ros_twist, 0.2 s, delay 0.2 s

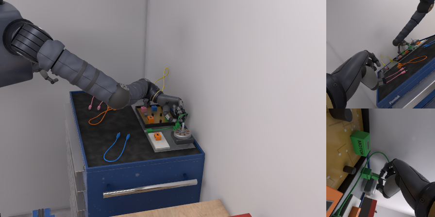R 565 -453 66, -38 -79 -48, 88 -47 7, 0, tips 18 37 105, 20 55 107, 6 43 71, -10 40 64, -21 39 58. L 367 114 123, 50 -55 -67, -45 50 -74, 8, tips 17 -30 106, 18 -64 108, 6 -43 74, -10 -40 66, -21 -39 60. Base. Camera -522 -1375 841, 65 61 -45, 70 -71 6

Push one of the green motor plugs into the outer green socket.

right_twist: {linear: {x: -0.005, y: 0.002, z: -0.018}, angular: {x: 0.00, y: 0.00, z: 0.00}}
right_gripper: {position: 0.000}
right_thumb: {thumb_x: 0.000, thumb_y: 0.000, thumb_z: 0.000}
right_index: {index_x: -0.003, index_y: 0.007, index_z: 0.004}
right_middle: {middle_x: 0.000, middle_y: 0.000, middle_z: 0.000}
right_ring: {ring_x: 0.000, ring_y: 0.000, ring_z: 0.005}
right_little: {little_x: 0.000, little_y: 0.000, little_z: 0.000}
left_twist: {linear: {x: 0.000, y: 0.000, z: 0.000}, angular: {x: 0.00, y: 0.00, z: 0.00}}
left_gripper: {position: 0.009}
left_thumb: {thumb_x: 0.000, thumb_y: 0.000, thumb_z: 0.000}
left_index: {index_x: 0.000, index_y: 0.000, index_z: 0.000}
left_middle: {middle_x: 0.000, middle_y: 0.000, middle_z: 0.000}
left_ring: {ring_x: 0.000, ring_y: 0.000, ring_z: 0.000}
left_little: {little_x: 0.000, little_y: 0.000, little_z: 0.000}
cmd_vel: {linear: {x: 0.000, y: 0.000}, angular: {z: 0.00}}
